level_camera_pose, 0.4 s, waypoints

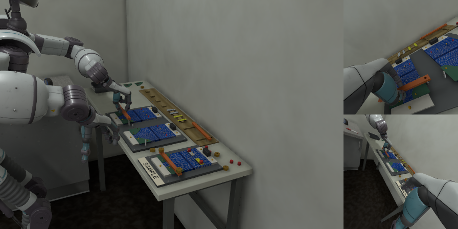R -242 629 1055, 0 100 0, 49 0 87, 119, tips 21 -14 152, 30 130 154, 6 130 155. L -246 770 1702, 2 100 1, -84 2 -54, 0, tips 22 -44 153, 25 -74 154, 9 -56 79. Base. Camera 824, 1 42 91, 100 -2 0
R440657514500600500549500587119t500500500i500500500m500500500 L439693675502600501416502446000t500500500i500500500m500500500 B500500500

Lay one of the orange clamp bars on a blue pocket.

L439694676502600502417503445000t503484495i502516494
